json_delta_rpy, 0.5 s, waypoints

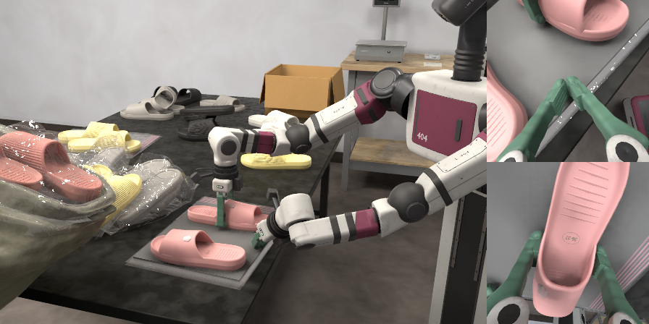R 519 -340 30, 0 0 -100, -70 -72 0, 67. L 505 -174 24, 7 -71 -70, -99 -10 0, 0. Camera 1080 868 666, -43 -84 -34, -89 45 0

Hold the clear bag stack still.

{"right": {"position": {"x": 1.0, "y": -0.5, "z": -3.0}, "rotation": {"roll": 0.2, "pitch": -0.1, "yaw": 0.0}, "grip": 1.00}, "left": {"position": {"x": 0.2, "y": -0.1, "z": -3.1}, "rotation": {"roll": 0.2, "pitch": 0.4, "yaw": 0.0}}}
